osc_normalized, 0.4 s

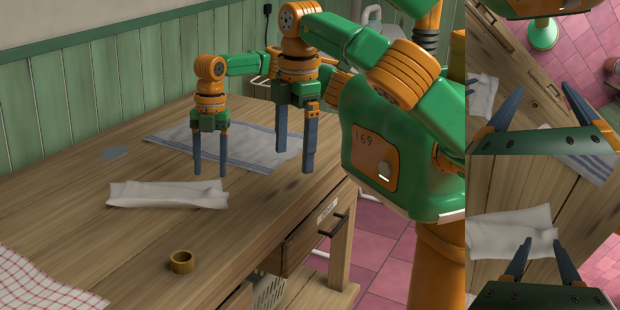R 316 -323 912, 5 9 -99, -82 57 1, 45. L 278 -28 1063, 0 0 -100, 0 100 0, 80. Camera 718 715 1451, -37 -83 -41, -92 40 0

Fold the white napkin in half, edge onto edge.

[-0.007, 0.004, -0.041, -0.010, 0.008, 0.009, -0.06, 0.000, 0.000, 0.000, 0.000, 0.000, 0.000, -1.00]
